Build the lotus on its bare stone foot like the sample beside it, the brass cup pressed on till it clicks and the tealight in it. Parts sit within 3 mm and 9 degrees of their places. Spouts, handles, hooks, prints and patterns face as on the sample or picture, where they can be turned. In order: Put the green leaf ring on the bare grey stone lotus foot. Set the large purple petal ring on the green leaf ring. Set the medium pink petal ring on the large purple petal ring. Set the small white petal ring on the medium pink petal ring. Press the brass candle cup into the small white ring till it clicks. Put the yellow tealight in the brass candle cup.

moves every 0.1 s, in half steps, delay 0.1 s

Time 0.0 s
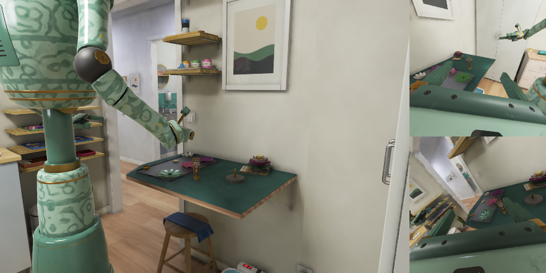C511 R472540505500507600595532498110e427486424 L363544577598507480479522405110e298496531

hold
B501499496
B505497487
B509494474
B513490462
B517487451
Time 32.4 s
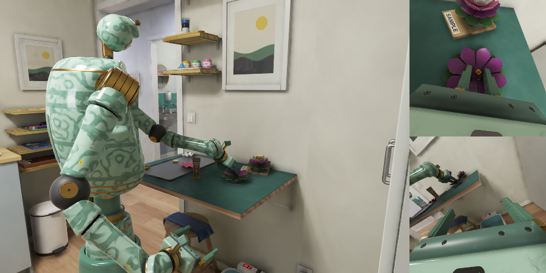C511 R497621442560507579574532441110e415564403 L540609572559570541557501418034e440556570

hold
hold
hold
hold
L496490498
L492476494
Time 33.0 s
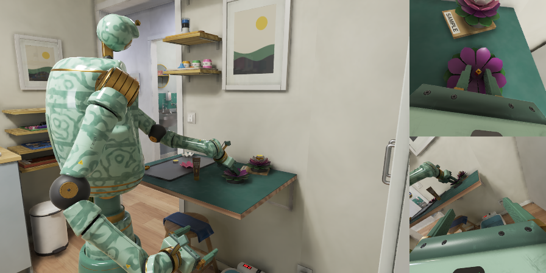C511 R498622442560507579574532441110e415564403 L540608572558570541557501418030e440556570

L484456491
L480442495
L482442525500502500500
L485446557500504500500
L487448582499506502500
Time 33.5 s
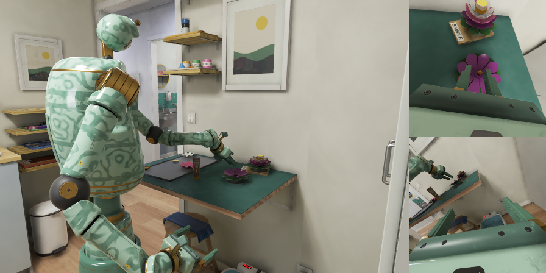C511 R498622442560507579574532441110e415564403 L536595576559570540555501417030e435559578

L487452593499506502500
L479458596500506500500
L467466593497508501500
L451476590497508501500
L438486584499508502500
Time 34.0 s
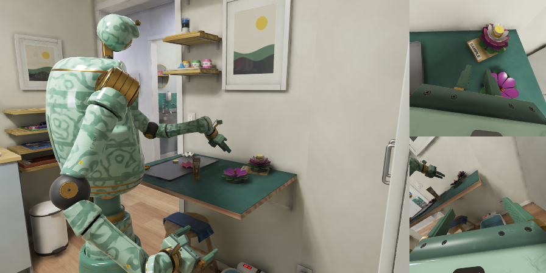C511 R498621442560507579574532441110e415564403 L526584603561572534549500413030e424555597

L426496572499508502500
L418508560499508502500
L412522546499508502500
L408534533499508502500
L409546518499506502500e403498527
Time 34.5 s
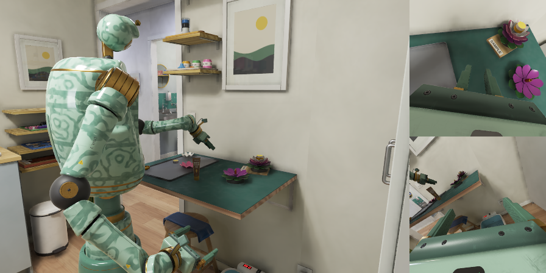C511 R497621442560507579574532441110e415564403 L505588616562573529543500410030e400553612

L409552507499506502500e406498515
L411554504500506500500e411490513
L417552504500504500500
L426548513499502502500
L438538521499502502500
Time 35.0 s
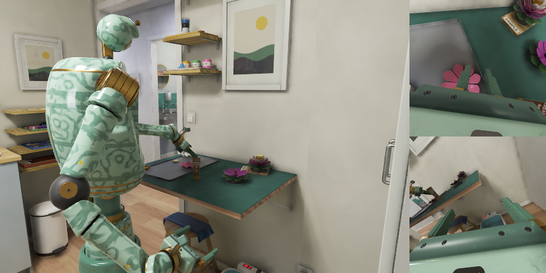C511 R497621442560507579574532441110e415564403 L482602618563573526539500408030e377550616

L457528522
L472518518
L487508510
hold
hold
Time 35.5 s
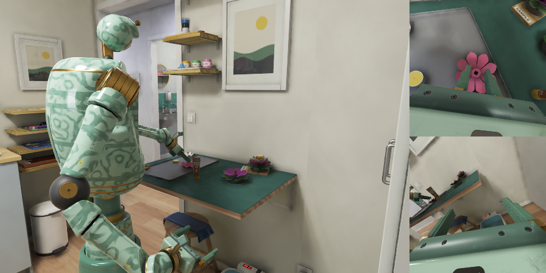C511 R497621442560507579574532441110e415564403 L475607622563574526538500408030e372547617

L505508502
L510518502
L510526502
L510530502501500498500
L505528502
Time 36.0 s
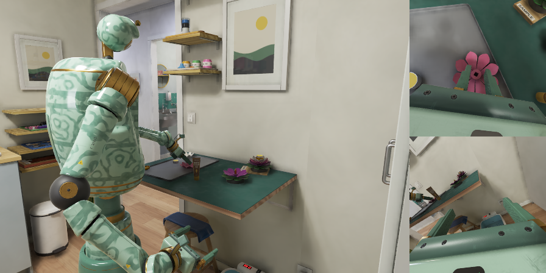C511 R498621442560507579574532441110e415564403 L478613622563573526538500408030e374550615

L502520501
L500512500
hold
hold
L500502500499500502496
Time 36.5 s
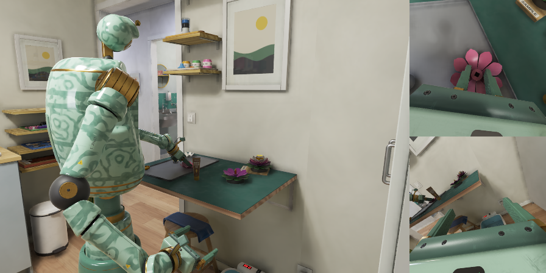C511 R497621442560507579574532441110e415564403 L478615623563573526538500408030e375551614

hold
L500502500500500500496
hold
hold
L500502500500500500496
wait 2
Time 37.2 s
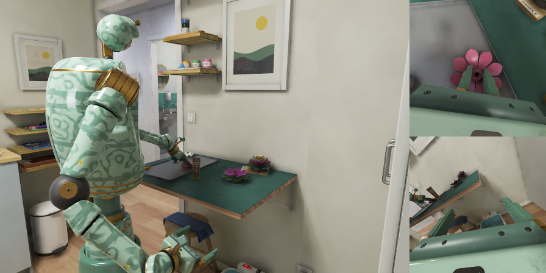C511 R497621442560507579574532441110e415564403 L478615623563573526538501408025e375552614

L500488500
L502474501
L506452501
L513442499
L537442501
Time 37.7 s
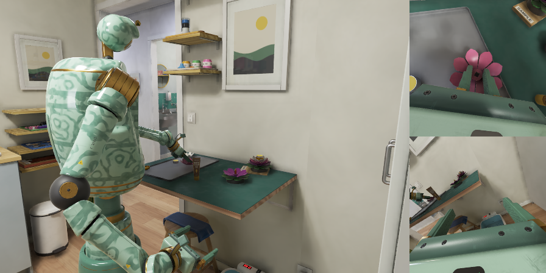C511 R497621442560507579574532441110e415564403 L479606623563573526538500408025e375548617

L563448502e551510499
L583454500
L592460500
L594464492
L594470481503500499500
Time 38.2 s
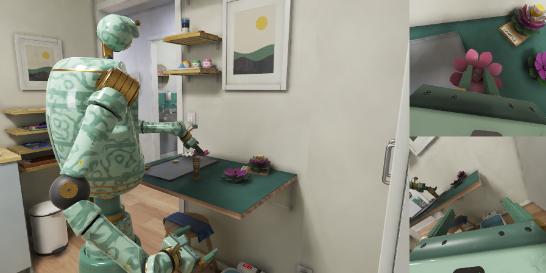C511 R498621442560507579574532441110e415564403 L501595622563573526538500407025e395551615

L592478467
L590484455
L583490443
L576498433500502500500
L566502422e567512443
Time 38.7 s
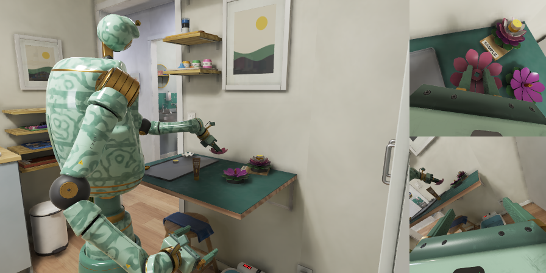C511 R498621442560507579574532441110e415564403 L525591609563573527537502407025e419553604

L555502415
L542502407503500499500
L533502403
L523506405
L518510412
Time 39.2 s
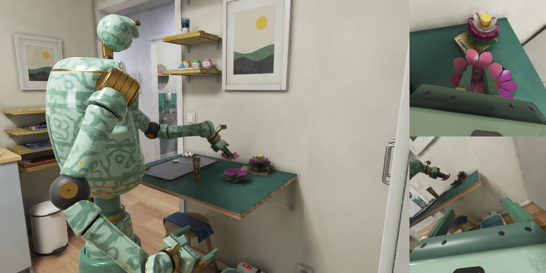C511 R498621442560507579574532441110e415564403 L536592584563572527537503407025e432556588

L517520427
L517526446
L512526468
L507522485
L502512495
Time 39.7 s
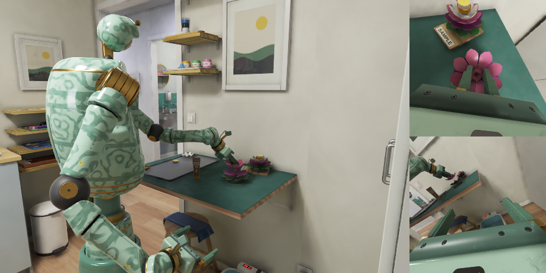C511 R498622442560507579574532441110e415564403 L540598572563572528537503407025e436557579

L501504498
hold
hold
L502504501
L504508502
L502510501
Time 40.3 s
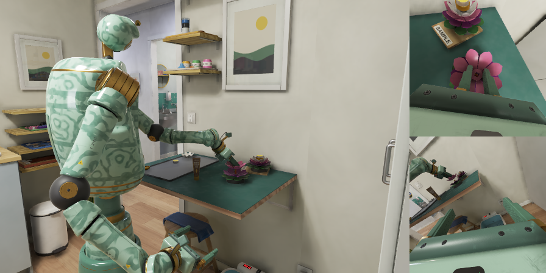C511 R497621442560507579574532441110e415564403 L541599571563572527537503407025e437556579

L500510500
L498512499
L498512499
hold
hold
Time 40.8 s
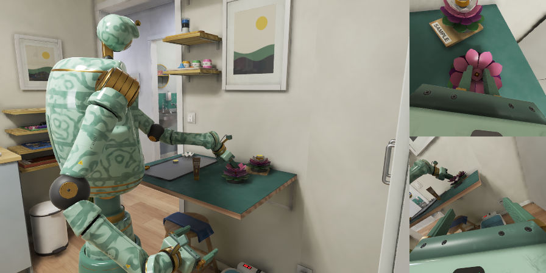C511 R498621442560507579574532441110e415564403 L541603571563572527537503407025e437557578

hold
L500506500
L499512502
L499516502
L500514500
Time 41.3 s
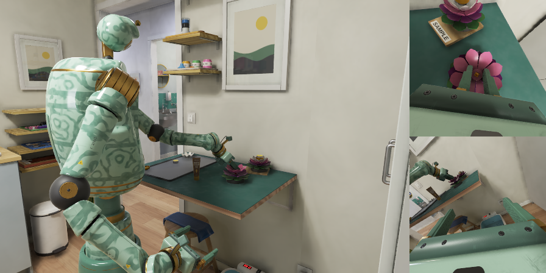C511 R498621442560507579574532441110e415564403 L541605572563572527537503407025e437557578

L500510500
L500504500500500500510
L498502499500500500506
L498500499
hold
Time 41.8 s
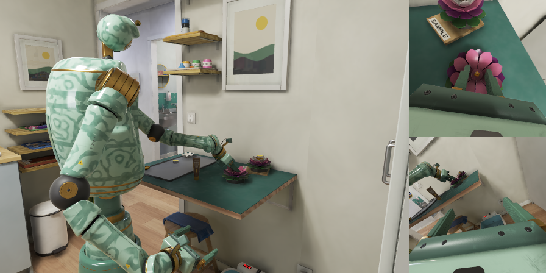C511 R497621442560507579574532441110e415564403 L541606572564572527537503407031e437557577

hold
hold
L495488498
L488474497
L480460504
L472452518500498500500
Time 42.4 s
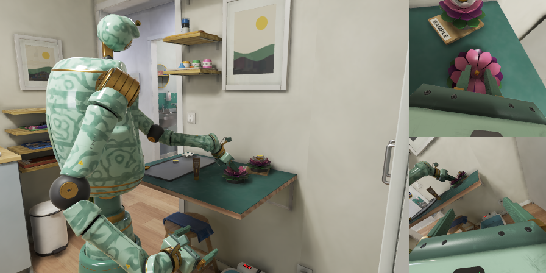C511 R498622442560507579574532441110e415564403 L539603571564572527537503407031e435558580

L465462548500494500500
L462478579500490500500
L461488597500488500500
L459492600500488500500e456502548
L457492601500488500500e455500546
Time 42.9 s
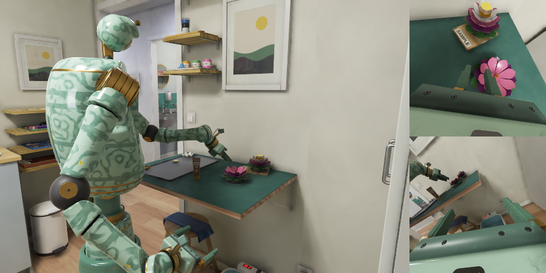C511 R498621442560507579574532441110e415564403 L529595589561572532544503410031e424559592

L457492601500488500500
L455494600501488498500
L453496600501488498500
L450500598500488500500
L446500596500488500500
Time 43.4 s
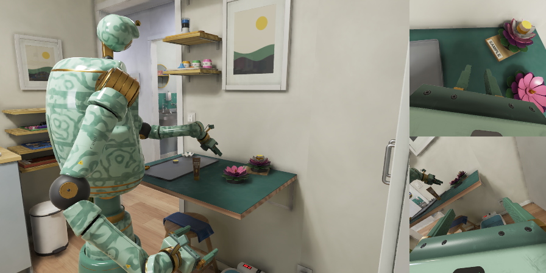C511 R498621442560507579574532441110e415564403 L517594617558572538553502416031e412556605

L443502593500488500500
L439506591500488500500
L438508589499488497500
L435508587499488497500e447486525
L431512585500488500500
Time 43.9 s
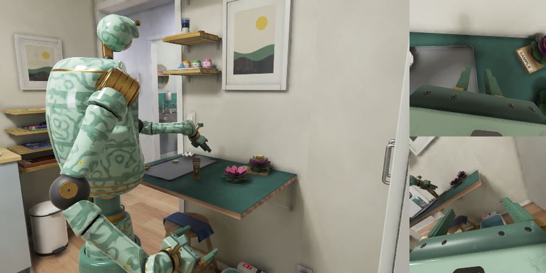C511 R498621442560507579574532441110e415564403 L501596642554572544563501422031e398552614

L430514583500488500500
L430514583500488500500
L429514580500490500500
L432516579500490500500
L435518576500490500500
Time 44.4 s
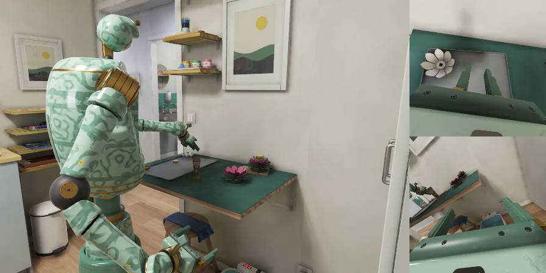C511 R497621442560507579574532441110e415564403 L482600665549572549570500429031e386545620

L445520569
L454522558500496500500
L468520543
L479514528
L490508513
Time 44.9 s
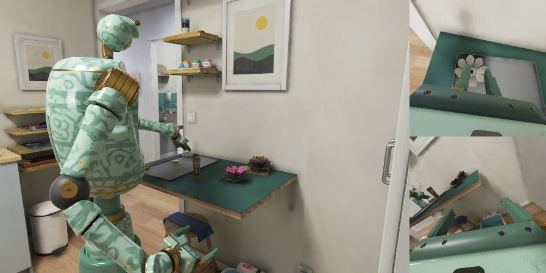C511 R497621442560507579574532441110e415564403 L470606680547572551574500432031e383542622

hold
hold
hold
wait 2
L501500498
hold
